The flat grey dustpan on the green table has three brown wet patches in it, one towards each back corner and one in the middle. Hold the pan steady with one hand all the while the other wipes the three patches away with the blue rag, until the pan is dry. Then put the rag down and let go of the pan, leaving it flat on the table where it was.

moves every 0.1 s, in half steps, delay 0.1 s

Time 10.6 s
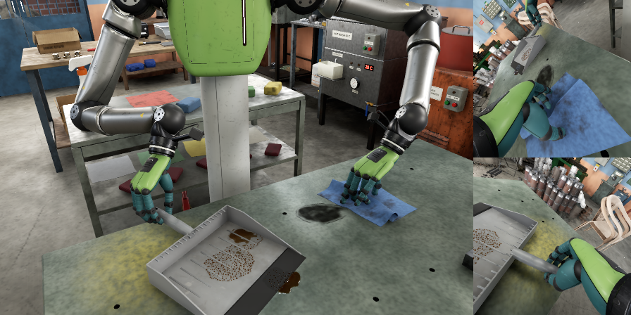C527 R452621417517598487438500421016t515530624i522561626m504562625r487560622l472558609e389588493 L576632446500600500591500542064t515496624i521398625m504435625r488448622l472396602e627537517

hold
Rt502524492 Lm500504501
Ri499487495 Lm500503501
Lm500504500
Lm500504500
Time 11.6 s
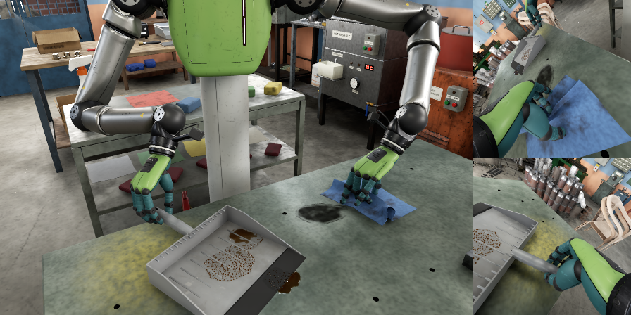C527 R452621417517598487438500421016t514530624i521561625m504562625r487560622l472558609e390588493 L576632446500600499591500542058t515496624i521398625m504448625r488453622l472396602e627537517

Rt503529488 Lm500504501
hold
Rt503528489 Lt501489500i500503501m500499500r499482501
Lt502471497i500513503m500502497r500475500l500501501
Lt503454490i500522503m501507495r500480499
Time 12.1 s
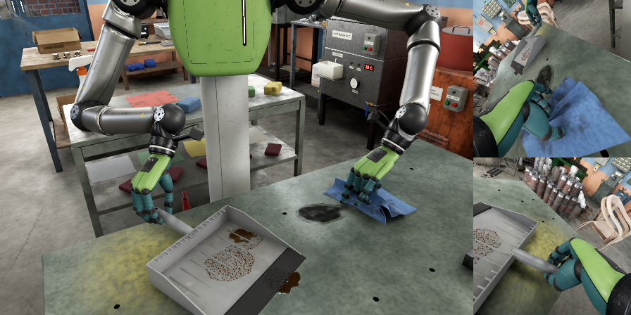C527 R452621417517598487438500421016t514530624i521561625m504562625r487560622l472558609e390588493 L576632446500600500591500542052t515493624i521400626m504453624r487443623l472396602e627537517

Lt504455486i500525501m501511495r501494499l500502501
Rt503527490i499485494 Lt503471488i500524498m500509497r500505500
Li500521497m499512495r500507500
Rt503526491i499485495 Lt500485493i500517496r500507500
Lt499484493i500518494r500510500
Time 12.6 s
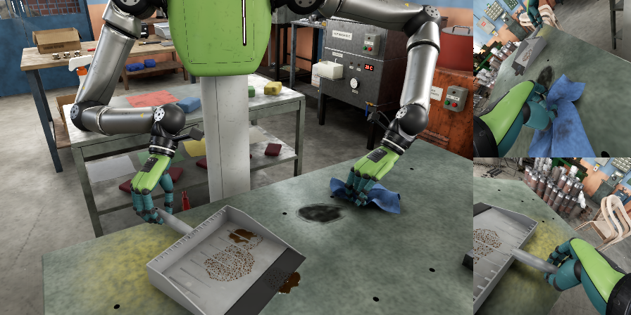C527 R452621417517598487438500421016t515530624i522561625m504562625r487560622l472558609e390588493 L575632446498600499591502542000t521450615i521425626m505456624r487436622l472398603e626537518

Rt503526490 Lr500511500
Rm500495498 Li500513497
Rt502525491i498486495
Lr500502500
Lt497487492i499513497
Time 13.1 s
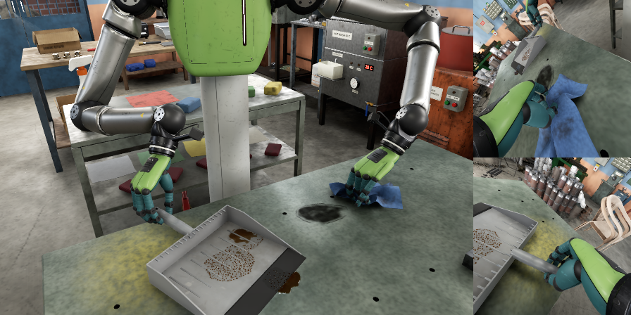C527 R452621417517598487438500421017t515530624i521561626m504561625r487560622l472558609e390588493 L576632446499600499591501542000t523447615i521429624m505459622r487448622l472398603e626537518

Lr500502500
hold
Lt497487492
hold
hold
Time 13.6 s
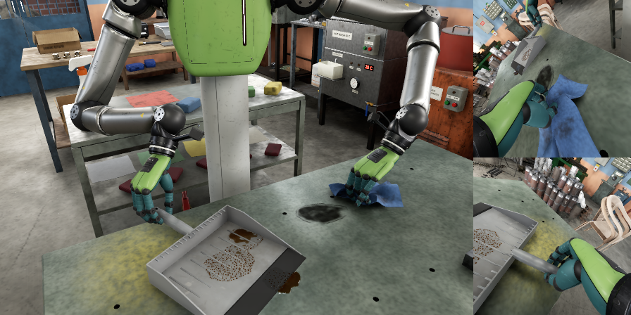C527 R452621417517598487438500421017t514530624i521561626m504561625r487560622l472558609e390588493 L576632446499600500591501542000t523446615i520429624m505460622r487450622l472398603e626537518

hold
hold
L501504502
L501502502
L500500500t497487492
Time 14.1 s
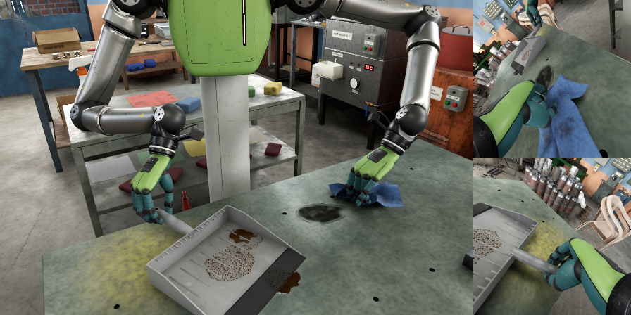C527 R452621417517598487438500421017t514530624i521561626m504561625r487560622l472558609e389588493 L576632446499600500591501542000t523446615i520429624m505460622r487450622l472398603e627537518

L500498500
L500496500
L500494500i500513496
L498490499
L493470496500498500500
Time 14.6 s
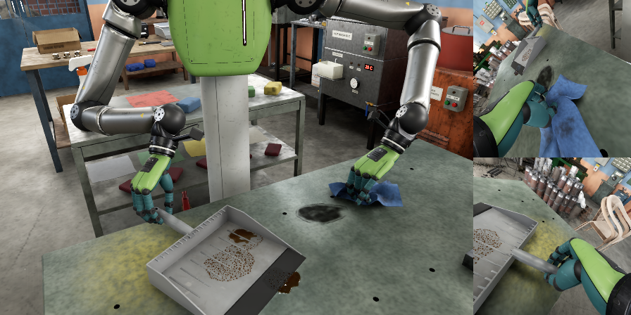C527 R452621417517598487438500421017t514530624i520561626m504561625r487560622l472558609e389588493 L576631446499600500591501542000t523446615i520431624m505460622r487450622l472398603e627536518

L488448491i500511497
L483424487500498500500t497487492
L476408483500496500500
L463412476500496500500
L449420468500496500500m500504497
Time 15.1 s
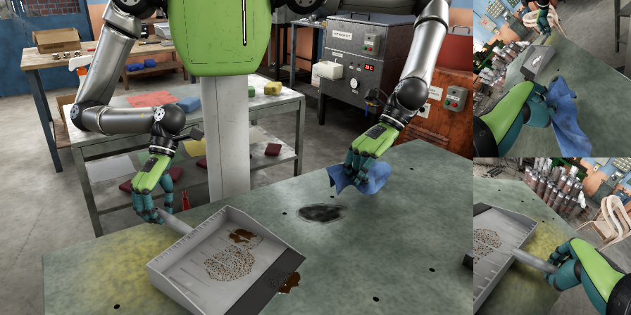C527 R452621417517598487438500421017t514530624i520561626m504561625r487560622l472558609e389588493 L571613443500600499589501545000t523445615i520432624m505461622r487450622l472398603e629524515

L435436456502494501500
L427456449502494501500
L421468446500494500500
L415472444500492500500
L415474444500492500500
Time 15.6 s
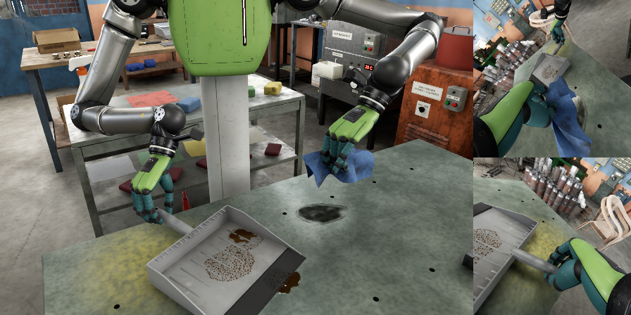C527 R452621417516598487438500421017t514530624i520561626m504561625r487560622l472558609e390588493 L552599430499600500587501550000t523445615i520432624m505461621r487450622l472398603e625541509

L421476446498494499500
Rt503524492i500487495m500496498r501492496 L435480458498496499500
L454486471500496500500
L477492486
Rt503526491i499486495
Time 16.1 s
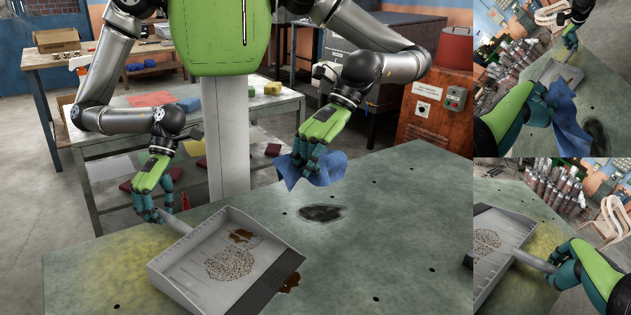C527 R452621417517598487438500421017t514529624i521561625m504561625r487559622l472558609e390588493 L535594419499600500584500554000t523445615i520432624m505461621r487450622l472398603e613559493

Rt503528490i499485495m500495499
hold
hold
L500500500
Rt502525491i499486495r502493497
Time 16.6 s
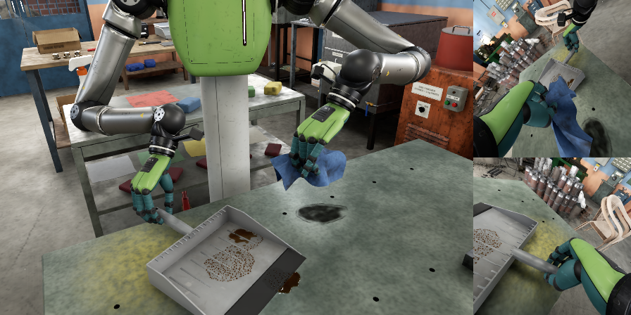C527 R452621417517598487438500421016t514529624i521561626m504561626r487559622l472558609e389588493 L535594419499600500584500554000t523445615i520432624m505461621r487450622l472398603e612560492

Rt502523492i499487495m501496498
Rt502522492
Rt502522493i499488496r500494497
Rt502524491i499487495
Rt503527490i499486494m500495498
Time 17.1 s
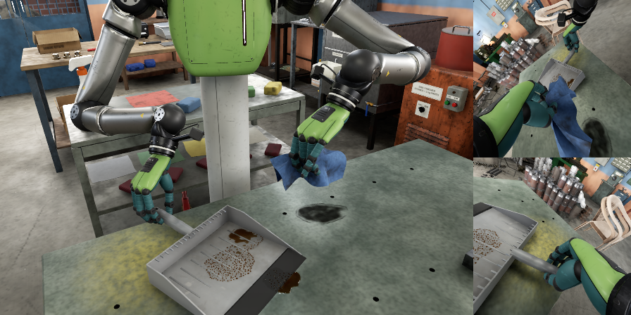C527 R452621417517598487438500421017t515529624i522561626m504561625r488560621l472558609e390588493 L535594419499600500584501554000t523445615i520432624m505461621r487450622l472398603e612560492

L486502492
Rt503529489i498484494 L468506479
Rt503531488i498483494m500494498r501493497 L443510464500498500500
Rt503531487m500494497 L424514453500496500500
Rt504531488 L411516445501496498500
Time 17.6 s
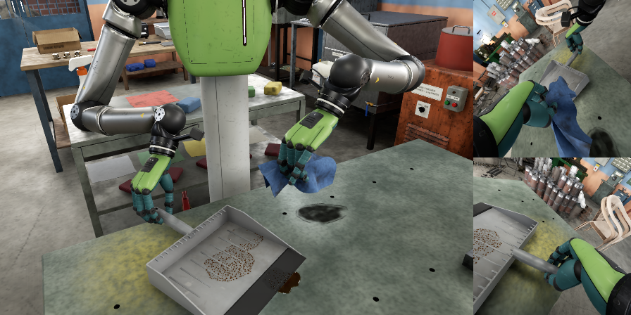C527 R452621417517598487438500421016t514530624i520561625m504561625r487560621l472558609e390588493 L526595413499600500584500555000t523445615i520432624m505461621r487450622l472398603e606564486

Rt504529489i500484494 L410516443499496498500
Rt504528489m500494498 L418526449498496499500
Rt503527490i500485494 L427542456
Rm501495498r501494497 L452564471498498499500
Rt503526491i500486495m501495498 L473588485498498499500
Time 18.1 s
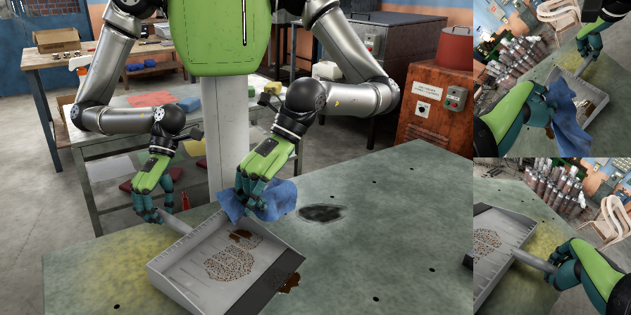C527 R452621417517598487438500421016t514530624i520561625m503561625r488560621l472558609e390588493 L504604400500600501582500557000t523445615i520432624m505461621r487450622l472398603e585573469

L491598496
L498598499
L502584501
Rt503525491r500495498 L500562500
L491536487
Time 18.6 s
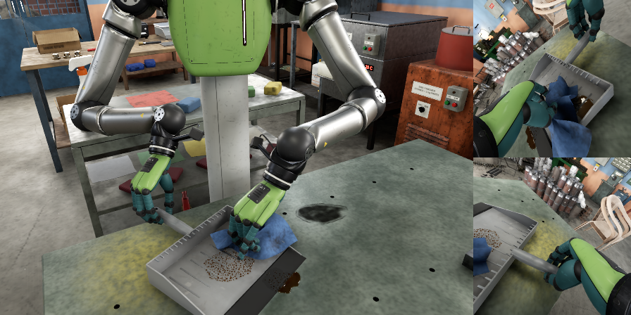C527 R452621417517598487438500421017t515530624i521561625m504562625r488560621l472558609e390588493 L502627398501600500582499558000t523445615i520432624m505461621r487450622l472398603e579580473

Rt503526491 L481516472
Rt503526490i499485494r501494497 L472504457
L466502448
L463502443499498502500
Rt503528489i498484494m500494498r501495498 L463502443
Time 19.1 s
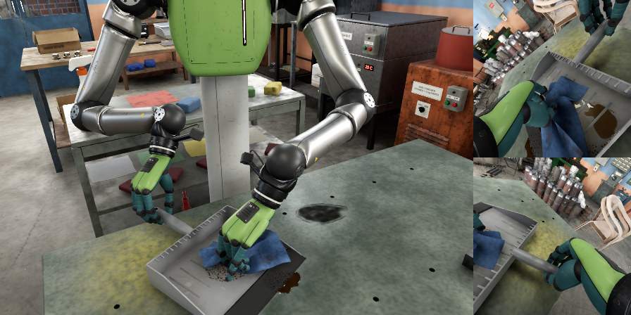C527 R452622417516598487438500421016t515530624i522561625m504562625r488560621l472558609e390588493 L495631388500600500582500558000t523445615i520432624m505461621r487450622l472398603e570580467

Rt503529489 L464500447
Rr500495498 L463500453
Ri500484494 L459502475
Rt504528489 L455502505
L455500527
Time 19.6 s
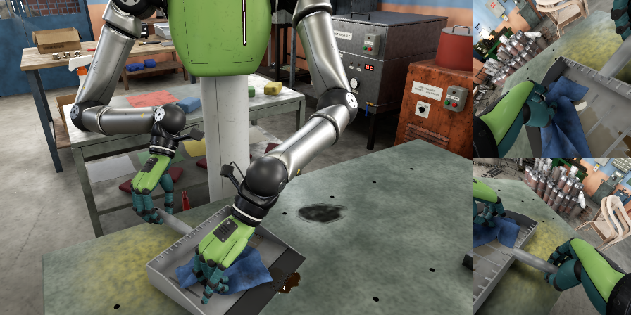C527 R452621417516598487438500421016t514530624i520561625m504562625r488560621l472558609e390588493 L484631378500600500581500558000t523445615i520432624m505461621r487450622l472398603e556576457

Rt504527490 L457500538
L476500543
L504500549
L527500553
L537502555
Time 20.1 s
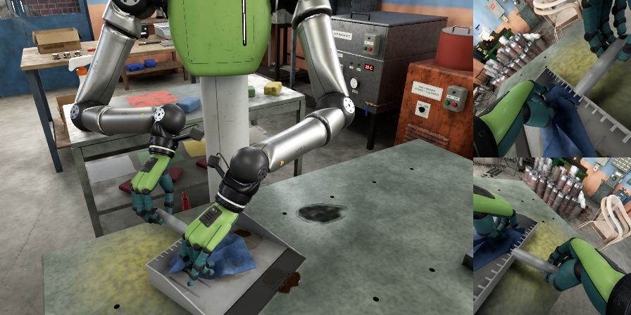C527 R452621417516598487438500421016t514530624i521561625m504562625r488560621l472558609e390588493 L479631389500600500581500558000t523445615i520432624m505461621r487450622l472398603e556580462

L539500554
Rt503526491i499485495 L539500556502502499500
L534500559
L527500561505502497500
Rt504525491m500495498 L524500558510506494500
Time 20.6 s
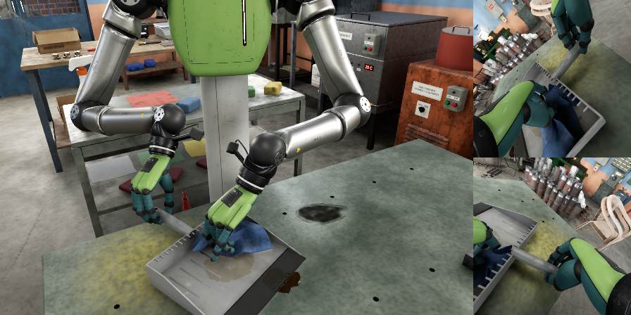C527 R452621417517598487438500421017t514530624i520561626m504562625r488560621l472558609e390588493 L489631404500600500582499558000t523445615i520432624m505461621r487450622l472398603e570584473

Ri500486495r501496498 L519498553517510492500
Rt503524492 L525498529517508492500
Rt503523492 L534498503512506493500
Ri500487495r500497499 L548502482505504497500
L555502471498500501500t497489493
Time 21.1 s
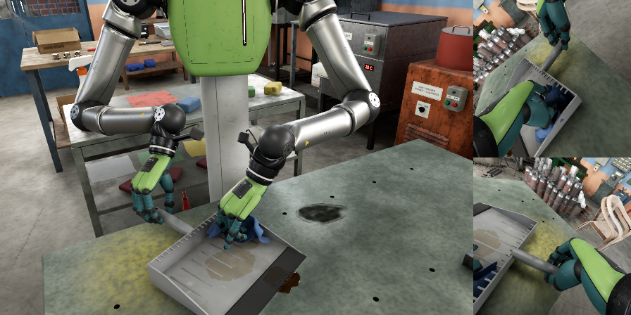C527 R452621417517598487438500421017t514529624i521561626m504562625r488561621l472558609e390588493 L497630412507599511585488552000t523444614i520432624m505461621r487450622l472398603e577582475

L557502465493498502500
Rt504525491 L558504462491498504500
L553502456493498504500
L548504453493496502500
L543504447493492502500
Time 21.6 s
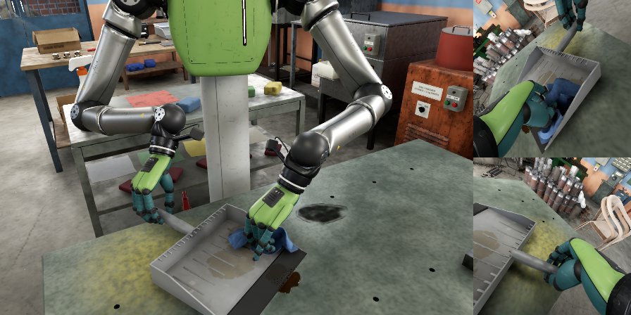C527 R452621417517598487438500421017t514530624i522561625m504562625r488561621l472558609e390588493 L511630402504600506584494554000t523444614i520432624m505461621r487450622l472398603e584579476

Rt504526491i498486495 L540504444495492503500
L533506445497494503500
L525506445497494503500
R498500499 L504508445498494501500
L476504448
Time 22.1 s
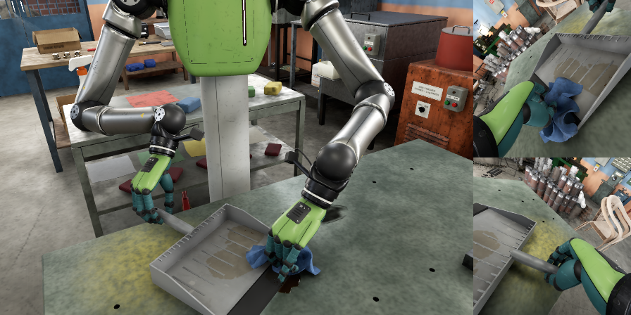C527 R452621417516598487438500421017t514530624i520561625m504562625r488562621l472558609e390588493 L520631387501600502581498559000t523444614i520432623m505462620r487450622l472398603e584576472

L458502447498500499500
L453502450498500499500
Rt506525491i500486495m501494497 L454500455
L456500463498500499500
L456496488
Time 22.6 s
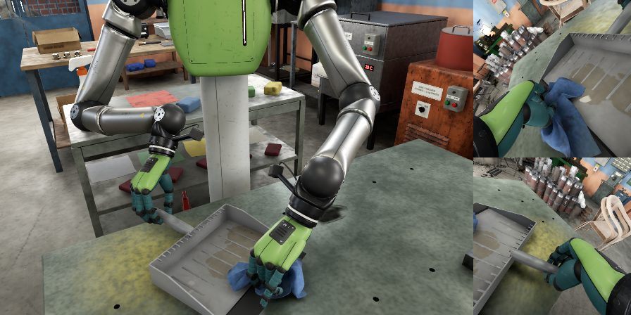C527 R452621417516598487438500421017t514530624i521561625m504562625r488562621l472558609e390588493 L509630374500600501580499560000t523444614i520432623m505462620r487450622l472398603e570574461

Rt506527490i499485494m500493497r500495498 L457486515
Rt506528489 L461464529
Ri499484494 L470440527
Rt506529489 L475418524
L479404525
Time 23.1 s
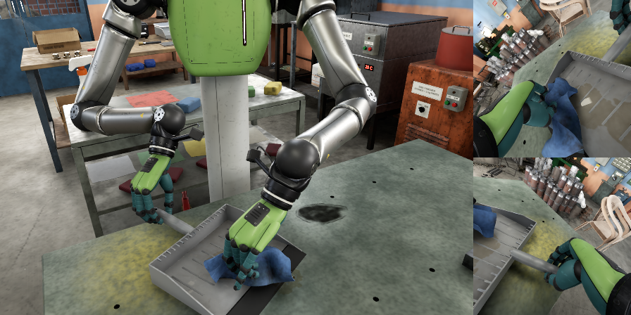C527 R452621417517598487438500421016t514530624i521561625m504562625r488561621l472558609e389588493 L499621378500600500580500560000t523444614i520432623m505462620r487450622l472398603e568574460

L491404533
L512420542
L539442554
L561462566
Rt506527489i500485494r500496499 L574476571
